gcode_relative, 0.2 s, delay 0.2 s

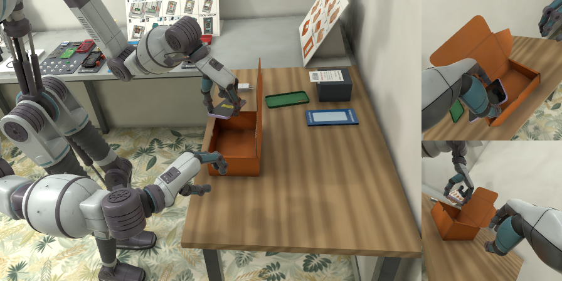R 553 -304 873, 50 50 -71, 50 50 71, 39, tips 21 28 153, 30 87 155, 6 88 155. L 553 -19 889, -1 -1 -100, -95 31 0, 43, tips 21 -15 153, 22 -101 155, 9 -56 78. Base. Camera 718 -963 1531, -18 76 -62, 98 13 -11

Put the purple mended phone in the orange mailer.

T1 G91 G1 X0.0 Y0.0 Z0.0 A0.0 B0.0 C0.0 S39.6
T2 G91 G1 X18.0 Y-18.7 Z-23.4 A-0.2 B-0.3 C3.0 S28.0
T2 M100 (thumb) 0.9 0.6 -0.1
